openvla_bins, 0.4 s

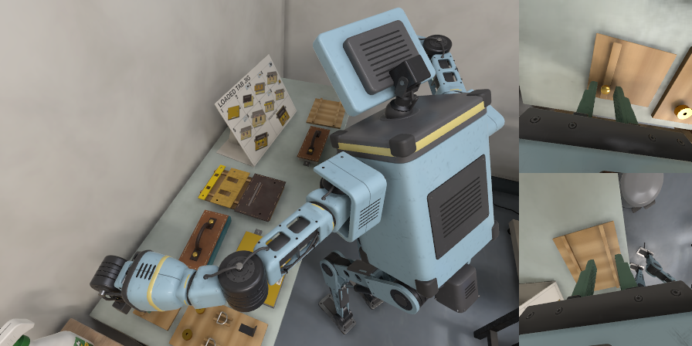R 386 -401 1353, 5 67 74, 93 25 -28, 32. L -326 373 824, 5 67 74, 92 25 -30, 28. Base. Camera 877, -4 -67 -74

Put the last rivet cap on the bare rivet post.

128 128 128 128 128 128 74 128 128 128 128 128 128 0 128 128 128
